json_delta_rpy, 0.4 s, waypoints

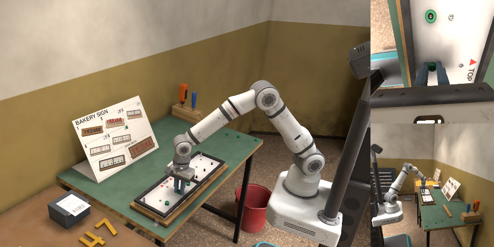R 518 339 867, 1 1 -100, 100 -4 0, 17. Base. Camera 42 1369 1762, 37 -81 -45, -90 -44 6

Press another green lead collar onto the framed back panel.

{"arm": {"position": {"x": -0.5, "y": -1.1, "z": -0.2}, "rotation": {"roll": -0.1, "pitch": 0.5, "yaw": 0.0}, "grip": 0.24}}
